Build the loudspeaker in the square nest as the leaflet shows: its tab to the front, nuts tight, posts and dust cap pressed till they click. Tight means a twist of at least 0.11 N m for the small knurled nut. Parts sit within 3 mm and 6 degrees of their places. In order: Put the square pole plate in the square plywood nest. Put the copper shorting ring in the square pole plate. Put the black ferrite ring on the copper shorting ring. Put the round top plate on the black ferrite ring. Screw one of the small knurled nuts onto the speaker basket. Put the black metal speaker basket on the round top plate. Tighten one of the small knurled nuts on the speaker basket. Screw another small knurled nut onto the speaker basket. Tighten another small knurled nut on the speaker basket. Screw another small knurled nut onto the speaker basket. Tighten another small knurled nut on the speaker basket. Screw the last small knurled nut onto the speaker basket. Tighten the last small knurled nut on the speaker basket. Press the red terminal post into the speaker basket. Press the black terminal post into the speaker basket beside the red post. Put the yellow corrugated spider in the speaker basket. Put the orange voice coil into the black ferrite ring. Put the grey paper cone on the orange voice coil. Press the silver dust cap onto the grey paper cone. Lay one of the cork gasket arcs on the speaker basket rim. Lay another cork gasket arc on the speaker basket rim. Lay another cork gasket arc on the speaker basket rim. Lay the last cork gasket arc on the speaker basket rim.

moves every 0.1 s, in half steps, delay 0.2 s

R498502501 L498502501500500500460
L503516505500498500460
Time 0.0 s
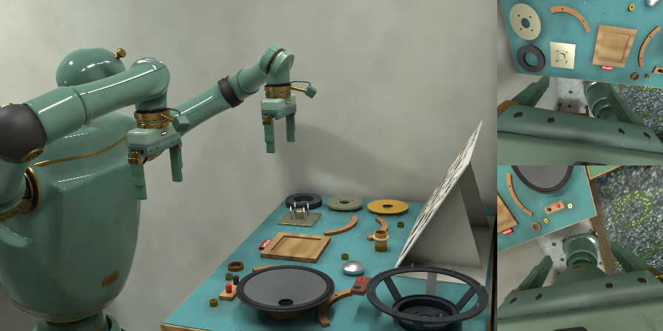C516 R450593543500600499452499412110e406548487 L516597637501600500452500412110e483568696

L508540514500496500460
L515568526500496500466
L522588533500494500500
L524602537500492500500
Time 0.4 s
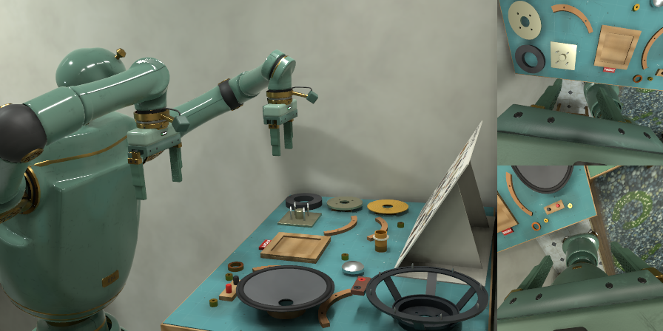C516 R450593543500600499452499412110e406548487 L518604639501600500454500411040e482573699

L524604537500492500500
L522604538500492500500
L524600537499492498500
L521584532499494498500
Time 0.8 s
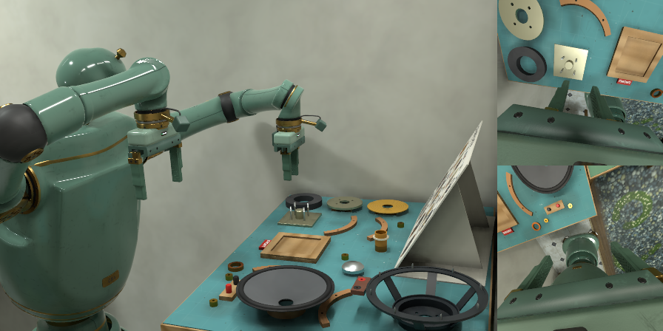C516 R450593543500600499452499412110e406548487 L524629648500600500460500408041e480582704

L514564524499494498500
L508538514
L503516505
hold
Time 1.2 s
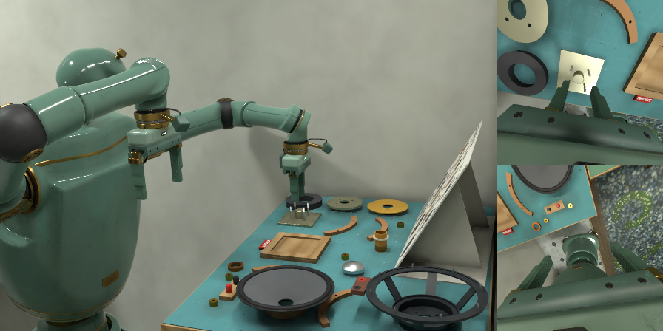C516 R450593543500600499452499412110e406548487 L527640652500600500463500407041e478586706

hold
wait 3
L498522501
L498544501
L499554503
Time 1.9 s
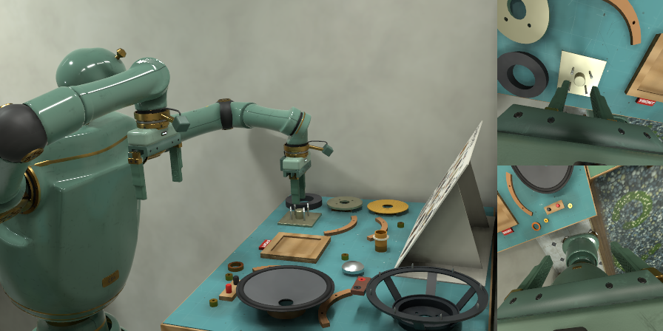C516 R450593543500600499452499412110e406548487 L528642652501600500463500407041e478587706

L500548500
L500534500
L500520500
hold
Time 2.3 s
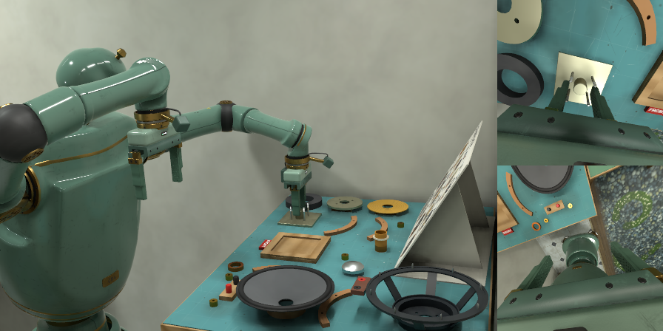C516 R450593543500600499452499412110e406548487 L528651653500600500463500407041e478588706

L498504501
hold
L498502501500502500460
hold
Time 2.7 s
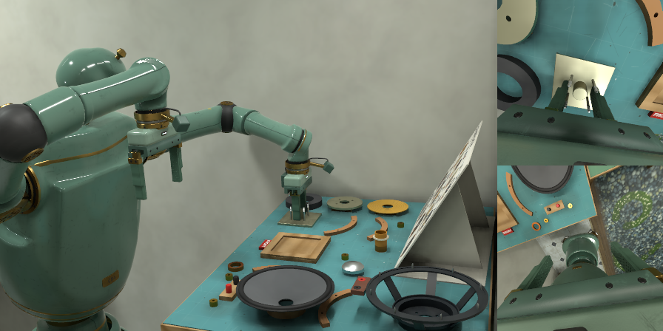C516 R450593543500600499452499412110e406548487 L528653653501600500463500407041e478589706

L500500500500500500500
hold
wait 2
L499474498
L498450492
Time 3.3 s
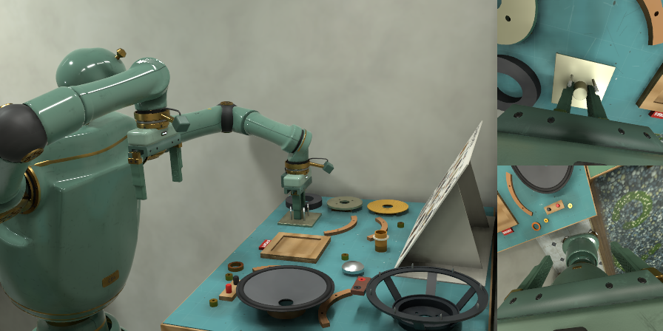C516 R450593543500600499452499412110e406548487 L528653653501600500462500407025e478589706

L494446459
R497500499 L491456422e539476460
L489474395e551472444
L488488389
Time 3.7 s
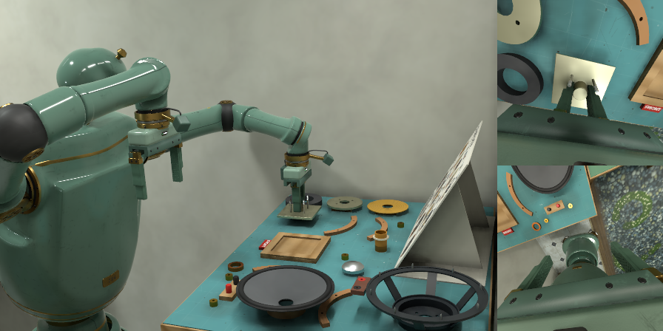C516 R450593543500600499452499412110e406548487 L527645647500600500462500407025e482586702

L484496386
L484498386
L486500385
L486502394
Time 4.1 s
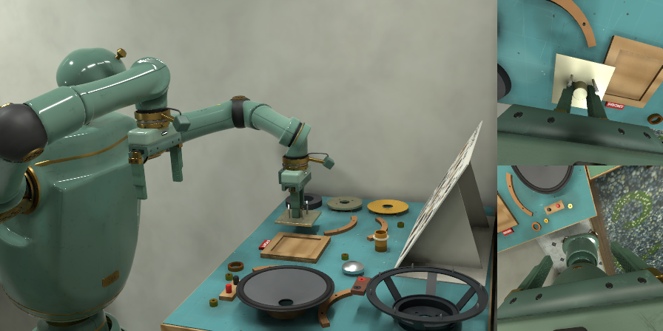C516 R451593543500600499452499412110e406547487 L524643624500600500462500407025e493582686

L488508417
L491512442
L495508473
L498502492
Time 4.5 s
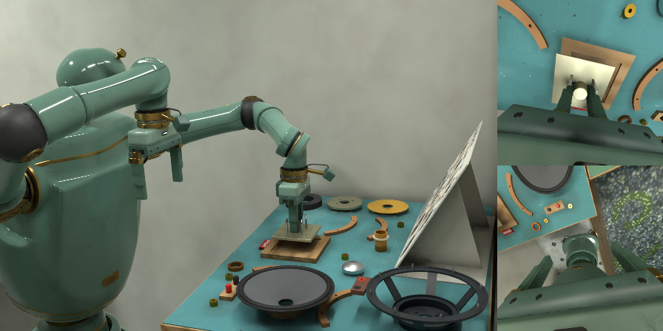C516 R451593543500600499452499412110e406547487 L522645603500600500462500408025e499581672

hold
hold
hold
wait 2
L500504500503500498500
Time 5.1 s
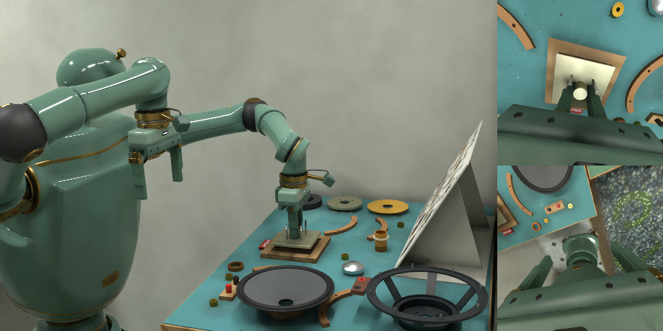C516 R451593543500600499452499412110e406548487 L522646602500600499462500407025e500582671

L499512498505500497500
L497514499
L498508501
L496502500
L495498499
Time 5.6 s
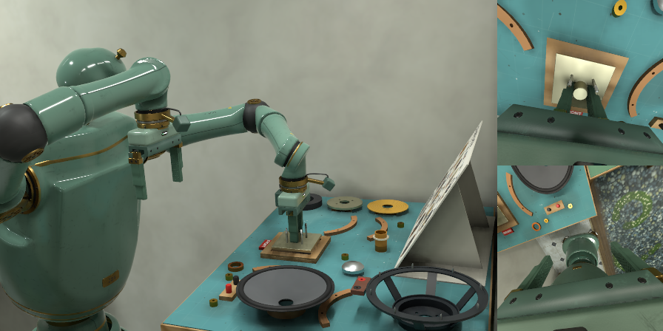C516 R451593543500600499452499412110e406548487 L522649602502600502462502408025e500583670

L495500499499502503500
L497502499499500505500
L500506500498500504500
L500506500
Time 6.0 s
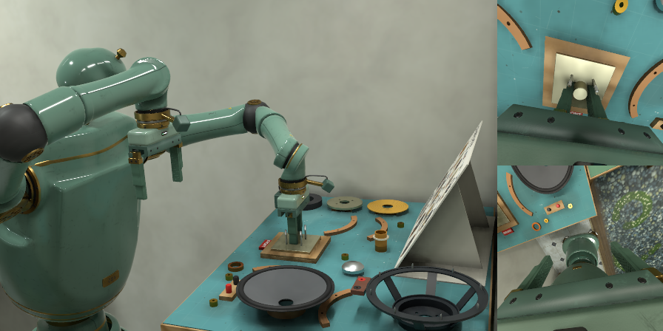C516 R451593543500600499452499412110e406548487 L521649601500600501462501408025e500583670

hold
hold
L498500501
hold
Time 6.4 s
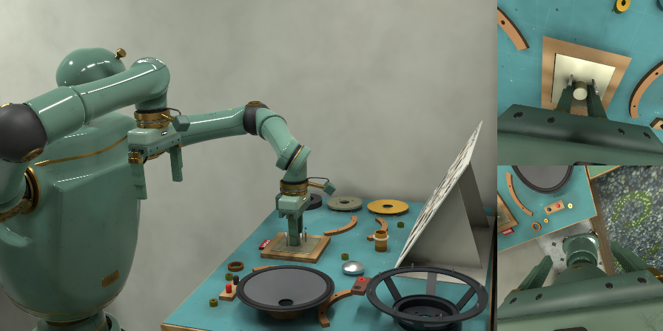C516 R450593543500600499452499412110e406548487 L521650601500600500462500408025e500584670

L498504501503500501516
hold
hold
hold
L500498500500500500500
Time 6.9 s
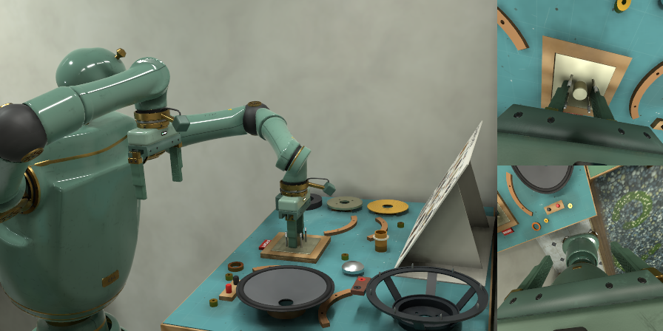C516 R450593543500600499452499412110e406548487 L521651601499600501462501408041e500584669

L500480500
L498456501
L495432499500502500500
L485422490500506500516
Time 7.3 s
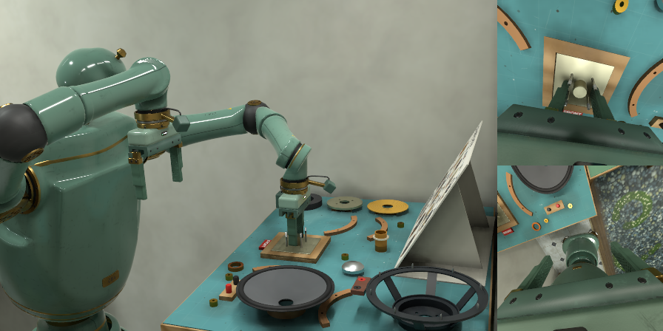C516 R450593543500600499452499412110e406548487 L521645601499600501462500408041e500582670

L457444474500518500500
L429476458500528500500
L417498449500534500500
L415508450498534501500
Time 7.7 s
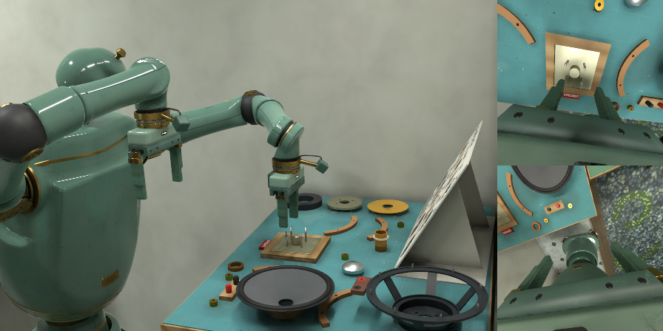C516 R450593543500600499452499412110e406548487 L511635595500600501448500414057e500575668

L415520450498534501500
L418528451497532499500
L421534454499530498500
L430536460500526500500
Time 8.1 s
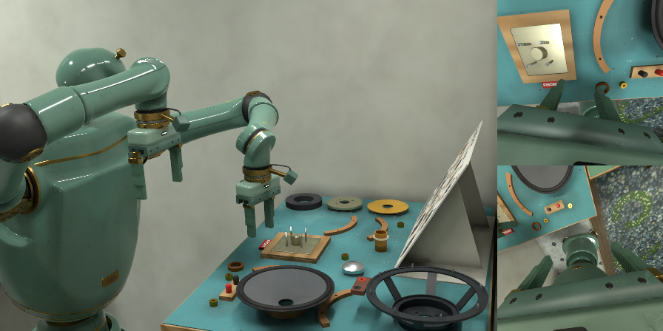C516 R450593543500600499452499412110e406548487 L493639584501600500429500429057e502576658

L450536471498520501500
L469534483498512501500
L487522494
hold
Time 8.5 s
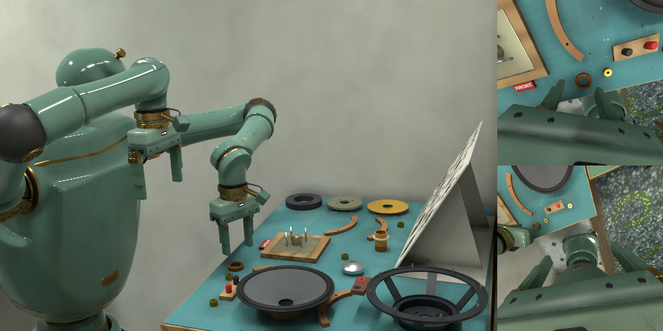C516 R450593543500600499452499412110e406548487 L484645579501600500421500438057e503580649

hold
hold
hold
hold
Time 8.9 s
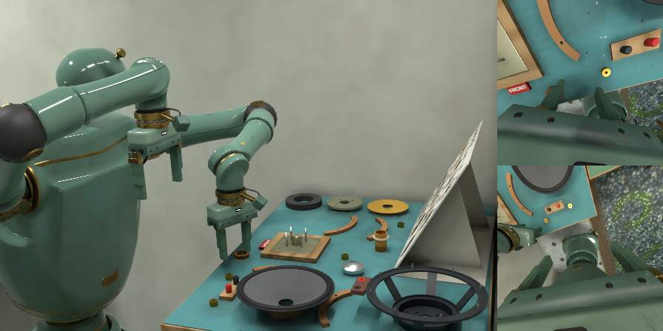C516 R450593543500600499452499412110e406548487 L484646579501600500421500439057e503580649

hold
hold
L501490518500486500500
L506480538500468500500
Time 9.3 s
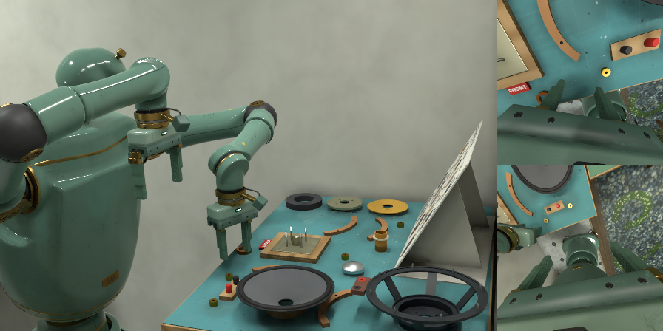C516 R450593543500600499452499412110e406548487 L484646579500600500422500438057e503580649

L511488561500448500500
L512506572500438500500
L512514563500446500500
L509516546500460500500
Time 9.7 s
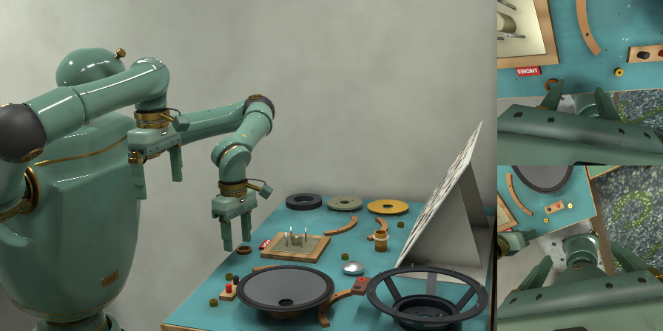C516 R450593543500600499452499412110e406548487 L487645592501600499450499413057e502577661

L503512524500478500500
hold
hold
hold
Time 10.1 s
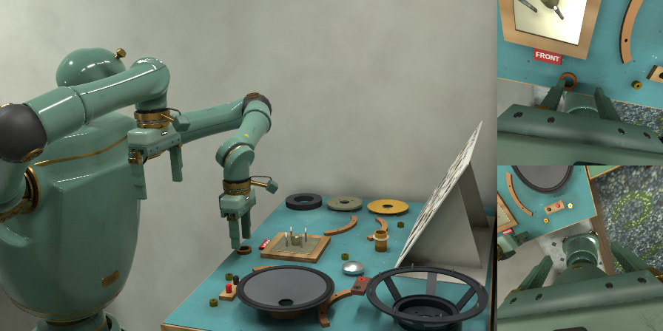C516 R450593543500600499452499412110e406548487 L487646596501600499462499407057e500578667

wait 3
L503500512
L505500527
L505502532
L504502526
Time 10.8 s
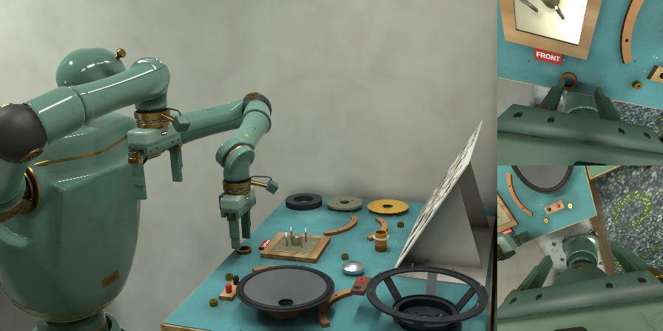C516 R450593543500600499452499412110e406548487 L488646598501600499462499407057e499578670

L502502515
hold
hold
hold
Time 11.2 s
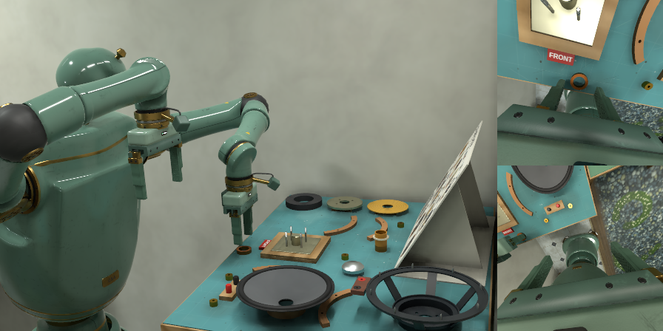C516 R450593543500600499452499412110e406548487 L489646602501600499462499407057e498578674

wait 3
L500516500
L500532500
L500538500
L500532500
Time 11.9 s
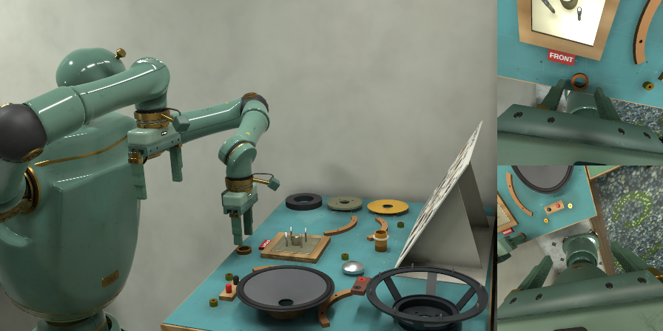C516 R450593543500600499452499412110e406548487 L489649602500600499462499407057e499580673

L498522501
L498514501
hold
L500502500502500499500
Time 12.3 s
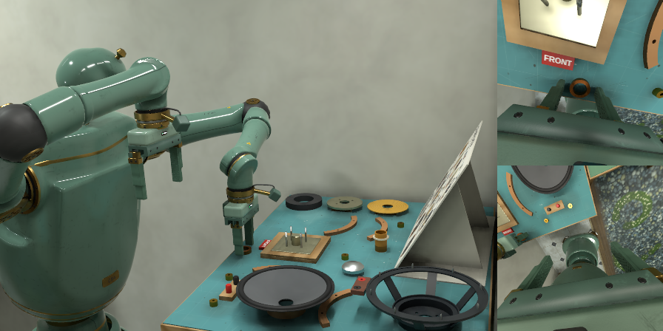C516 R450593543500600499452499412110e406548487 L489654602501600499462499407057e499583673

L498500501502500499475
hold
hold
L500502500
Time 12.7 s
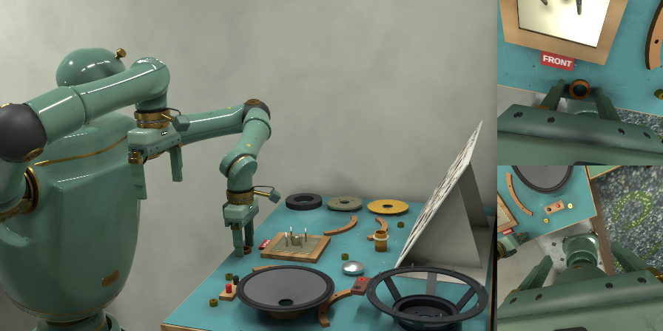C516 R450593543500600499452499412110e406548487 L489654602501600500462500407038e499583673

hold
L500502500500500500494
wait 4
L498504501
hold
hold
L498482501
L498458501
